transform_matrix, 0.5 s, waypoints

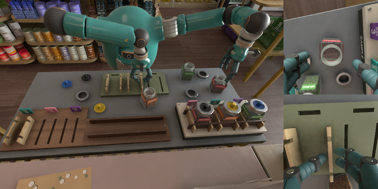R 378 40 50, 1 6 -100, 2 100 6, 15, tips 0 -16 145, 12 15 146, -12 16 147. L 426 438 128, 1 -1 -100, 97 -26 1, 82, tips 0 50 145, 12 -49 147, -12 -49 147. Base. Camera 916 -33 595, -63 9 -77, 10 99 4
right matrix: -1.000 0.017 0.008 0.378 0.018 0.998 0.059 0.040 -0.007 0.059 -0.998 0.050; gripper: 0.015; thumb: 0.000 -0.016 0.145; index: 0.012 0.015 0.146; middle: -0.012 0.016 0.147
left matrix: 0.258 0.966 0.010 0.426 0.966 -0.258 -0.009 0.438 -0.006 0.012 -1.000 0.128; gripper: 0.082; thumb: 0.000 0.050 0.145; index: 0.012 -0.049 0.147; middle: -0.012 -0.049 0.147
base: 0.000 0.000 0.000

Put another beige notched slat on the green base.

right matrix: -1.000 0.017 0.008 0.397 0.018 0.998 0.059 0.000 -0.007 0.059 -0.998 0.089; thumb: 0.000 -0.016 0.146
left gripper: 0.083; thumb: 0.000 0.050 0.146
